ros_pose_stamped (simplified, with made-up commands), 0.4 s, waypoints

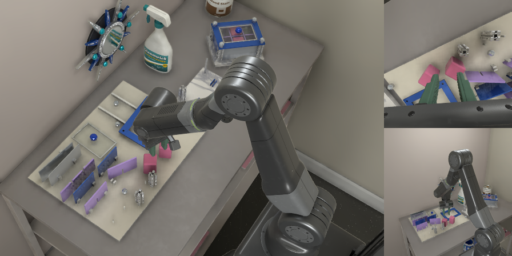R 523 -1 143, 0 -1 -100, 33 94 -1, 32. Base. Camera 78 642 1445, 26 -49 -83, -82 -57 8
pose: {position: {x: 0.5230, y: -0.0014, z: 0.1427}, orientation: {x: 0.167, y: 0.986, z: -0.004, w: 0.000}}
gripper: {position: 0.0316}
base: {forward: 0.0000, left: 0.0000, turn_left: 0.000}

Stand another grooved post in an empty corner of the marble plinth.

pose: {position: {x: 0.5066, y: 0.0482, z: 0.1104}, orientation: {x: 0.200, y: 0.980, z: 0.002, w: 0.002}}
